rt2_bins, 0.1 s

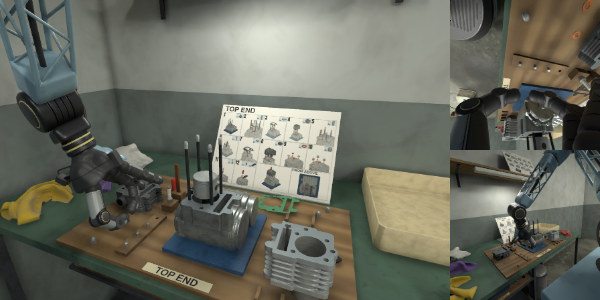R 528 20 102, 21 -34 -92, 94 34 9, 14, tips 0 -20 158, 30 124 158, 0 17 161, -30 123 159. Base. Camera 204 -407 442, 82 45 -35, 48 -88 -1

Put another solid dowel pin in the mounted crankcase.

0 126 130 117 130 128 129 231 128 128 128 128 128 128 128 128 128 128 129 127 128 128 128
